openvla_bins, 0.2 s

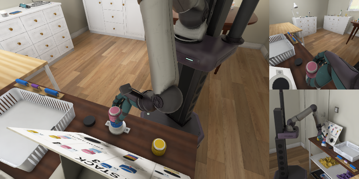R -68 87 538, -56 69 45, -21 -65 73, 60, tips 15 9 125, 21 84 126, 4 84 125, -12 84 122, -28 86 109. Base. Camera 525, -1 -74 -67

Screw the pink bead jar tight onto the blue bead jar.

127 127 129 138 90 67 158 128 128 128 128 128 128 128 128 128 128 128 128 128 128 128 128 128 128
